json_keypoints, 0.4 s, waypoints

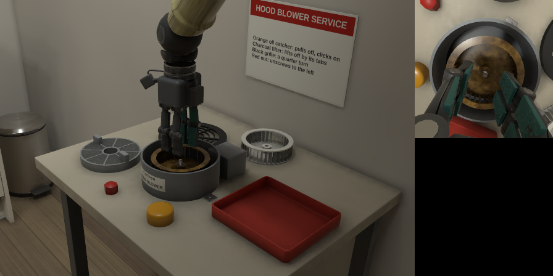R 716 -172 99, 0 0 -100, 100 -4 0, 41. Camera 3 -684 532, 76 47 -44, 54 -84 2
{"arm": {"points": [715.9, -172.6, 218.6, 684.9, -171.3, 98.8, 746.1, -173.6, 98.5]}}

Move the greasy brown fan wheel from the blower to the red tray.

{"arm": {"points": [717.6, -173.9, 166.3, 701.1, -173.1, 46.4, 733.3, -174.7, 46.3]}}
